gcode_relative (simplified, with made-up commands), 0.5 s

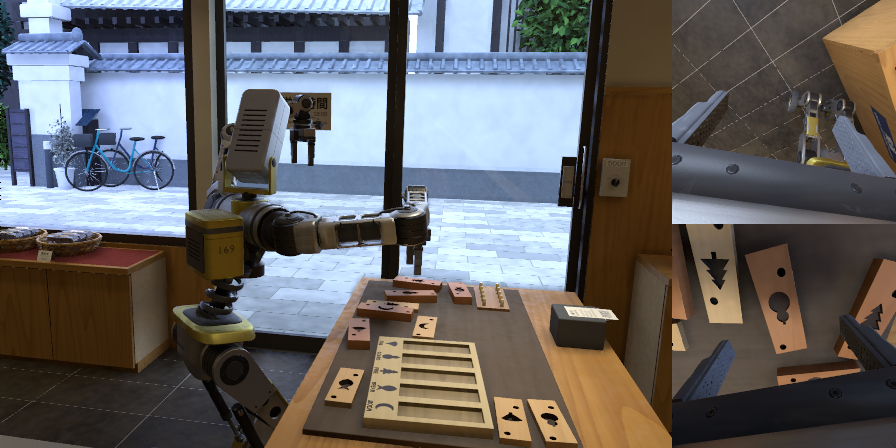R 463 -223 959, 0 0 -100, 50 86 0, 110. L 432 377 1220, 0 0 -100, 0 -100 0, 110. Base. Camera -669 -1504 1403, 55 82 -19, 83 -55 2

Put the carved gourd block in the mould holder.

T1 G91 G1 X-4.4 Y-0.2 Z-30.1 A0.0 B-0.1 C-0.1 S55.1
